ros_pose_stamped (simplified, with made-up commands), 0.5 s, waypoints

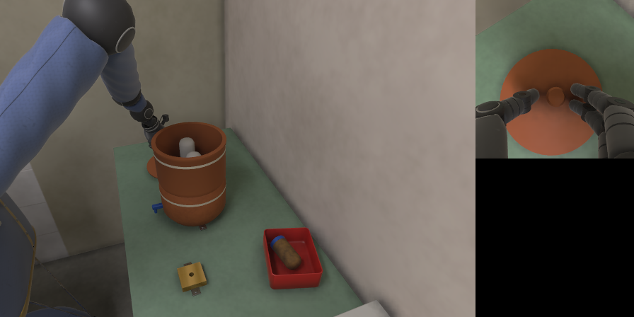R 652 326 53, 35 24 -91, 67 -74 6, 52, tips 0 -38 176, 15 36 178, -15 36 178. Base. Camera 477 -759 761, 32 76 -56, 92 -38 1
pose: {position: {x: 0.6516, y: 0.3260, z: 0.0529}, orientation: {x: -0.909, y: -0.356, z: -0.212, w: 0.050}}
gripper: {position: 0.0519}
thumb: {thumb_x: 0.0000, thumb_y: -0.0380, thumb_z: 0.1764}
index: {index_x: 0.0152, index_y: 0.0364, index_z: 0.1783}
middle: {middle_x: -0.0152, middle_y: 0.0364, middle_z: 0.1778}
base: {forward: 0.0000, left: 0.0000, turn_left: 0.000}

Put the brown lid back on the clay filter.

pose: {position: {x: 0.6520, y: 0.3259, z: 0.0533}, orientation: {x: -0.907, y: -0.360, z: -0.212, w: 0.051}}
gripper: {position: 0.0217}
thumb: {thumb_x: 0.0000, thumb_y: -0.0240, thumb_z: 0.1764}
index: {index_x: 0.0152, index_y: 0.0215, index_z: 0.1783}
middle: {middle_x: -0.0152, middle_y: 0.0226, middle_z: 0.1779}
